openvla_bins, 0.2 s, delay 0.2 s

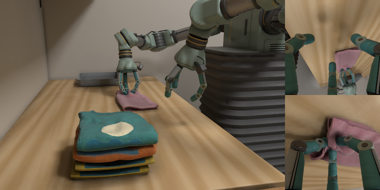R -62 -12 1169, 8 100 -4, 26 -5 -96, 16, tips 0 -14 144, 14 9 144, -15 9 145. L 115 -12 832, -24 86 44, -75 12 -65, 79, tips 0 48 147, 41 -24 147, -41 -24 147. Base. Camera 289, 0 -97 -24

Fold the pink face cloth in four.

129 128 128 119 127 125 14 128 129 127 128 128 128 128 128 128 128 128 128 128 128 128 143 128 128 128 128 128 128 128 128 128 128 128 128
